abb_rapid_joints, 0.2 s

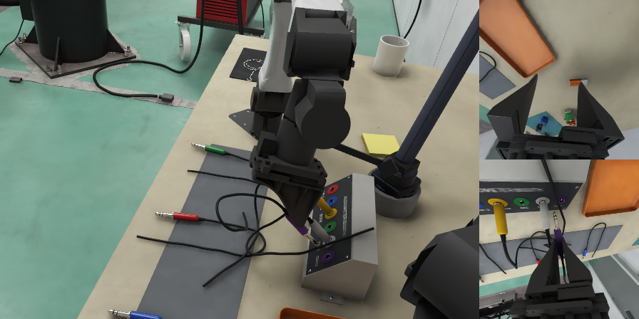R joints 55 10 97 59 101 89, 269 15 108, 29 8 -95, 55 80 23, 12. L joints 1 24 73 82 91 0, 398 298 129, 1 1 -100, 1 100 1, 75. Camera 671 328 582, -52 -60 -61, -80 60 9
T_ROB_R: MoveAbsJ [54.8,10.4,96.6,59.2,101.1,89.0], vmax, fine, tool0;
T_ROB_R: g_MoveTo 11.8;
T_ROB_L: MoveAbsJ [0.7,24.4,72.8,82.2,90.8,0.4], vmax, fine, tool0;
T_ROB_L: g_MoveTo 75.0;

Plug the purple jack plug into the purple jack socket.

T_ROB_R: g_MoveTo 1.8;
